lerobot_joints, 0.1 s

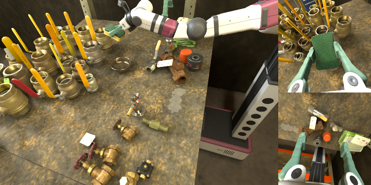R joints 99 -3 23 -159 113 -150, 523 65 321, 0 0 -100, 0 -100 0, 100. L joints 66 24 38 -152 51 -8, 761 208 258, 81 -8 -58, -10 -99 0, 49. Torso joints 847. Camera 332 928 677, 28 -61 -74, -94 -34 -8
{"right_j1.pos": 98.6, "right_j2.pos": -3.3, "right_j3.pos": 23.1, "right_j4.pos": -159.1, "right_j5.pos": 113.4, "right_j6.pos": -149.9, "right_grip.pos": 100, "left_j1.pos": 65.8, "left_j2.pos": 23.8, "left_j3.pos": 38.1, "left_j4.pos": -152.3, "left_j5.pos": 50.8, "left_j6.pos": -8.5, "left_grip.pos": 49, "t1.pos": 846.7}

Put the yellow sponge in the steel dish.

{"right_j1.pos": 98.4, "right_j2.pos": -3.4, "right_j3.pos": 23.3, "right_j4.pos": -159.2, "right_j5.pos": 113.5, "right_j6.pos": -149.8, "right_grip.pos": 100, "left_j1.pos": 65.5, "left_j2.pos": 23.8, "left_j3.pos": 38.1, "left_j4.pos": -152.2, "left_j5.pos": 50.6, "left_j6.pos": -8.6, "left_grip.pos": 48, "t1.pos": 820.9}
